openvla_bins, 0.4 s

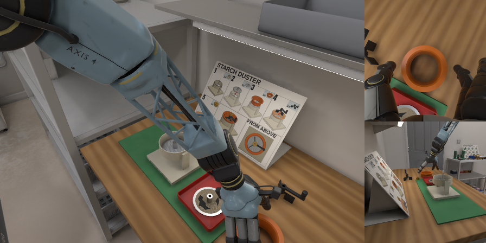R 210 294 625, 47 82 33, -46 55 -70, 147, tips 0 -87 176, 30 124 157, 0 84 178, -30 125 157. Camera 686, 0 -79 -61

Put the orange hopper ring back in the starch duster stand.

128 140 138 128 128 128 246 128 128 128 128 128 128 128 128 128 128 128 128
